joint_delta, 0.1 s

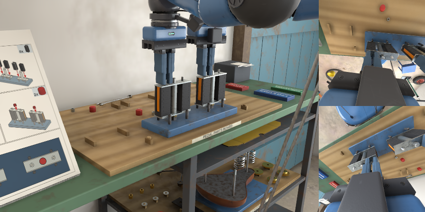R joints -27 3 99 0 -103 -138, 416 -43 144, 0 0 -100, 25 97 0, 9. L joints -18 0 104 0 -103 12, 416 107 144, 0 0 -100, -10 -100 0, 9. Torso joints 809. Base. Camera -136 627 311, 70 -64 -30, -67 -74 1

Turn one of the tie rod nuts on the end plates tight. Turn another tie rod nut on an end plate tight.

R500500500499500750497 L500500501500499250497 B500500500
